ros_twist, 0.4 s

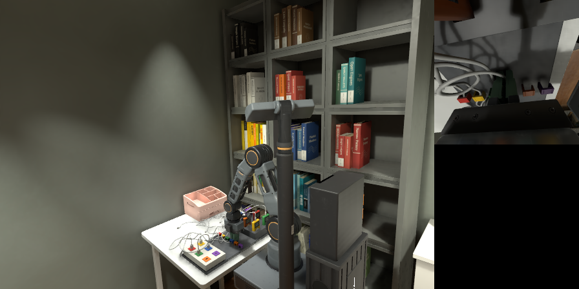R 363 -5 32, 0 -2 -100, -100 0 0, 3. Base. Camera -495 832 762, 74 -65 -18, -67 -74 -6

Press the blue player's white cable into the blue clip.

twist: {linear: {x: 0.000, y: 0.000, z: 0.000}, angular: {x: 0.00, y: 0.00, z: 0.00}}
gripper: {position: 0.017}
cmd_vel: {linear: {x: 0.000, y: 0.000}, angular: {z: 0.000}}
